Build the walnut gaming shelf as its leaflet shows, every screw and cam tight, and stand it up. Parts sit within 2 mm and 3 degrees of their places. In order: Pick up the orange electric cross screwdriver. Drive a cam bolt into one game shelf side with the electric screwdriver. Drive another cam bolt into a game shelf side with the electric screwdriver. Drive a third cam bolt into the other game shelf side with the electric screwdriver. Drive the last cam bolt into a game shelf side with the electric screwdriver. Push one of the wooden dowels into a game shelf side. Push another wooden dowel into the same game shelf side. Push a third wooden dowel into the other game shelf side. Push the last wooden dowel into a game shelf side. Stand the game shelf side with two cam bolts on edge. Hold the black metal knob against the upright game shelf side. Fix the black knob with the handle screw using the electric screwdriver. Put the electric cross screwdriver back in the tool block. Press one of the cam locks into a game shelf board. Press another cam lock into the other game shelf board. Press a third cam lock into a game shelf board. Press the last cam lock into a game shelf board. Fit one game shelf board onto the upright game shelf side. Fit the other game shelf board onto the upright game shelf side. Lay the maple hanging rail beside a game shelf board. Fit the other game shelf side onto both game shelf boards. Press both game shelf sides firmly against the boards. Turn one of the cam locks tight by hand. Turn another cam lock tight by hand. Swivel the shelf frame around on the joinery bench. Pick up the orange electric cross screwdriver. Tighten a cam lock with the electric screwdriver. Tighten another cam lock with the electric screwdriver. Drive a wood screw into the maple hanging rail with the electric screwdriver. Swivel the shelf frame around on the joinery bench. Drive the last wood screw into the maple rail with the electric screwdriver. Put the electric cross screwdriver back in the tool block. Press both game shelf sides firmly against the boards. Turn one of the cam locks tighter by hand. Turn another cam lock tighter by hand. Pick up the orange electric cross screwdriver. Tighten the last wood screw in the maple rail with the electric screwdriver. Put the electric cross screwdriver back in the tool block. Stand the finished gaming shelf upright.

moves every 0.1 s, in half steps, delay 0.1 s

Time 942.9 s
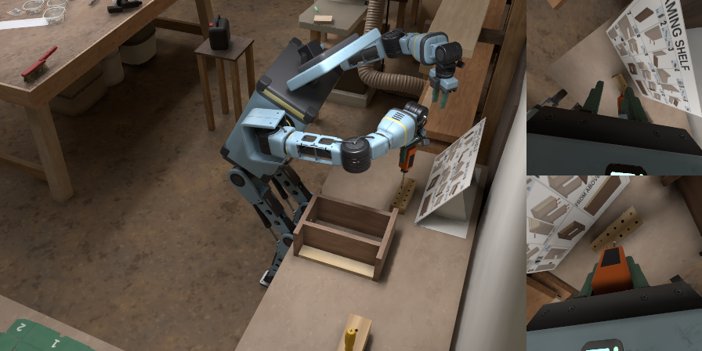C542 R623831631500600499418500442042e564778583 L653791663500600500534500406038e622759730

hold
hold
hold
R500502500
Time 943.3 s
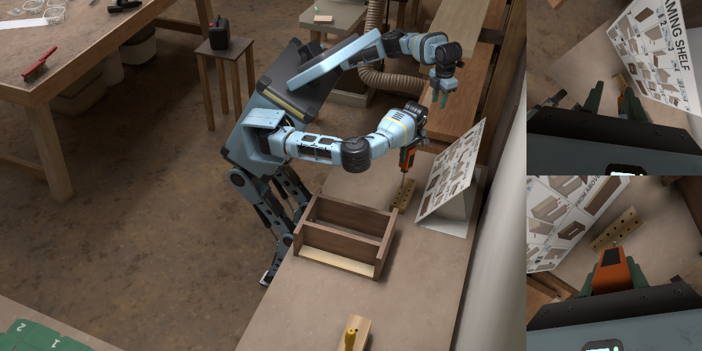C542 R623831631500600499418500442042e564778583 L653791663500600500534500406038e622759730

R502502500
hold
hold
hold
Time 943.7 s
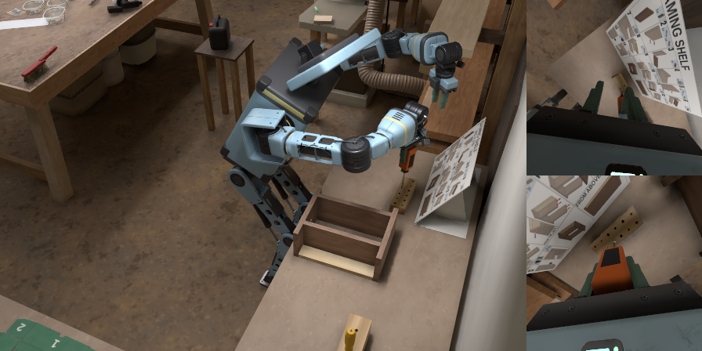C542 R624831631500600499418500442042e564778583 L653791663500600500534500406038e622759730

R500498500
R500492500
R500484500
R500476500
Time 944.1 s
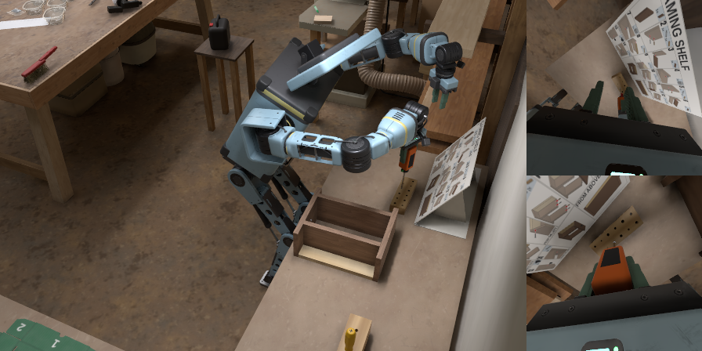C542 R624830632500600499418500442042e564778583 L653791663500600500534500406038e622759730

R500474500e499482504
R500474500e499482504
R500476500e498482501
R500474500
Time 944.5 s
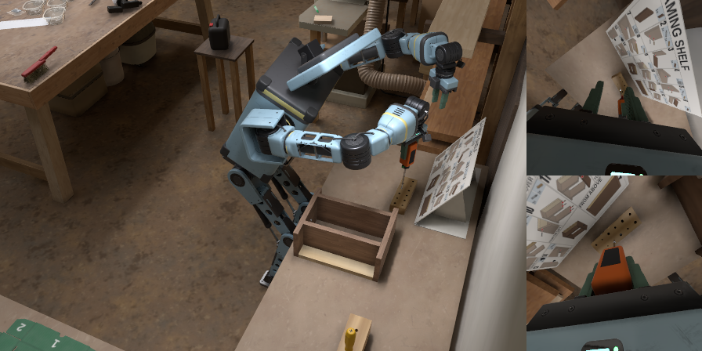C542 R624825631500600499418500442042e564775583 L653791663500600500534500406038e622759731

R500462500
R500458502
R500456502
R500460500
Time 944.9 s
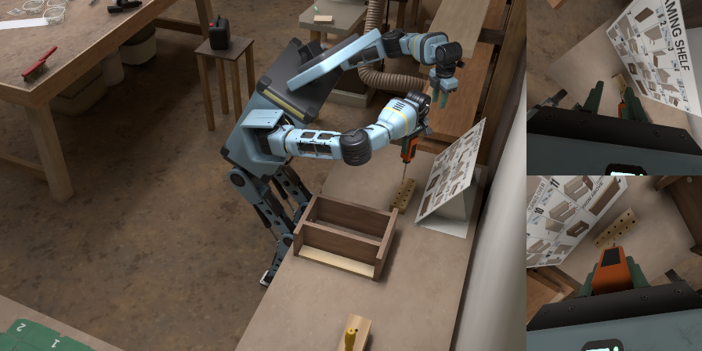C542 R624816632500600499418500442042e564770585 L653791663500600500534500406038e622759730

R498478500
hold
R500498500
hold
R500496500500500498500
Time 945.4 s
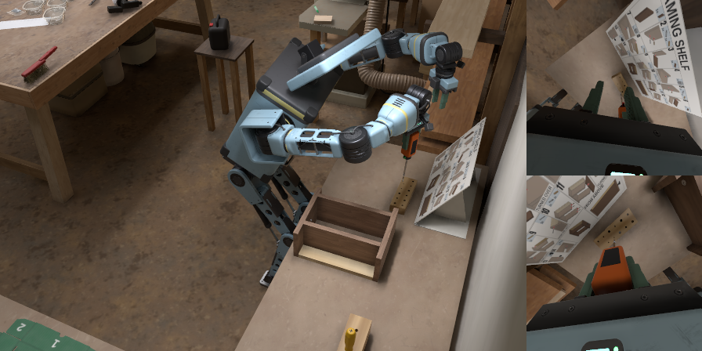C542 R624813631500600499418500442042e563769585 L653791663500600500534500406038e622759730

R498490501497500489500
R494482500489500477500
R490470500483500461500
R488462499478502449500e462454470
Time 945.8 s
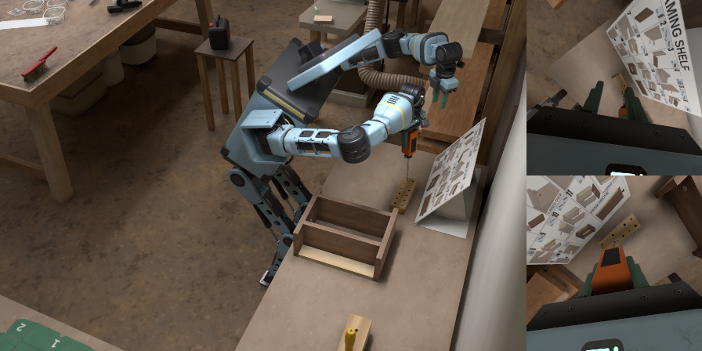C542 R623811632513599494419507442042e562767583 L653791663500600500534500406038e622759730

R485456501475502444500e462448478
R485452502475500442500e468454488
R487454503476500447500e473460493
R487458501479500452500e479464501
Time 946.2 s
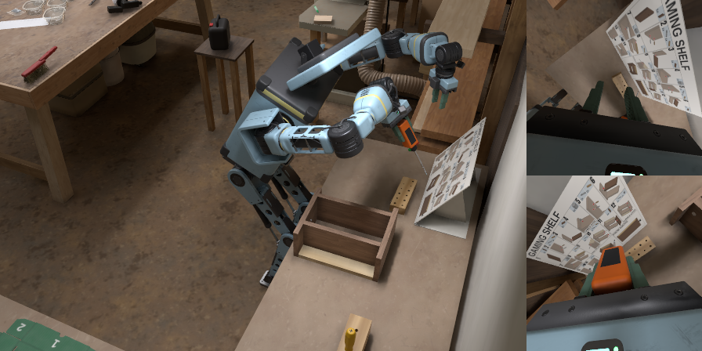C542 R620802632552582476426529439042e554757578 L653791663500600500534500406038e622759731

R489468501484500465500
R493480502491500479500
R498490501496500491500
R500498500499500496500
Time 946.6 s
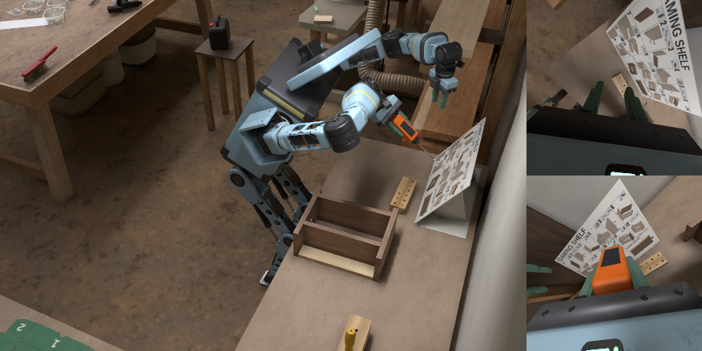C542 R618796632569565469434539435042e551752579 L653791663500600500534500406038e622759731

hold
hold
hold
B500498497
B499493492
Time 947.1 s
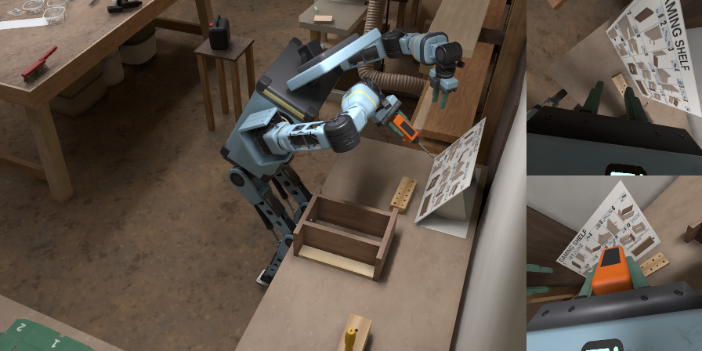C542 R618796632570565469435539435042e550752578 L653791663500600500534500406038e622759730

B498488485
B498483480
B497479474
R498498500 B496476470
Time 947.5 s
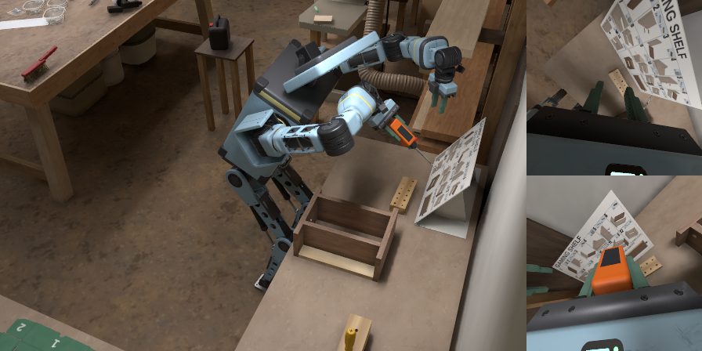C542 R612796622568565465432539439042e540752570 L648791651500600500530500404038e620759717

B496473465
B496469462
B495467459
B494465457
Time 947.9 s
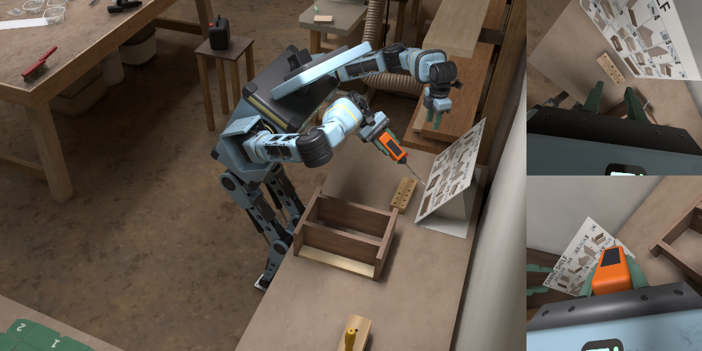C542 R597796600564565458425539446042e518752555 L637791625500600500519500402038e615759692

B494464455
B494463454
B494464455
B494465456
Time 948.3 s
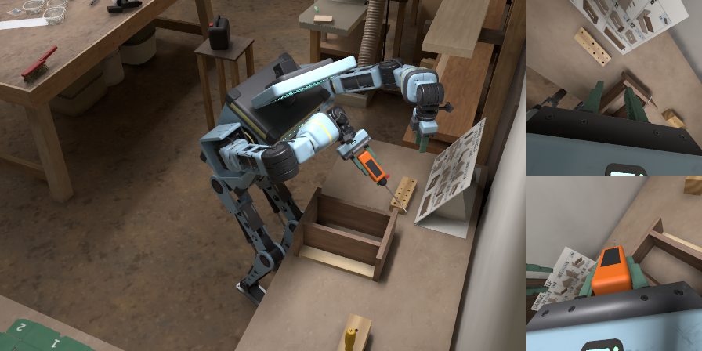C542 R577796577558565451419539456042e498752545 L619791598500600500507500400038e608759671

B495466457
B495468460
B496470463
B496473467
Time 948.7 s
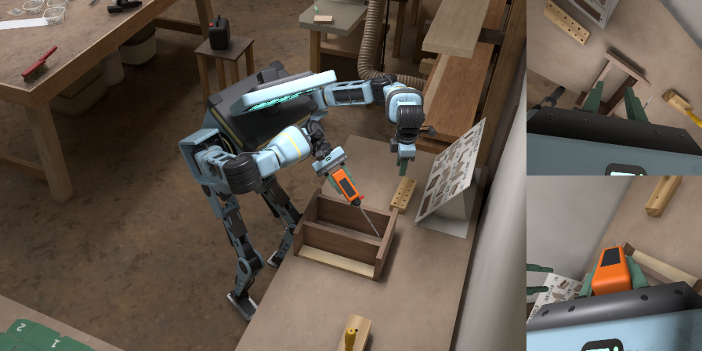C542 R553796556551565444414539467042e470752534 L598791571500600500494500400038e596759645

B497477471
B497482476
B498486482
B499490488
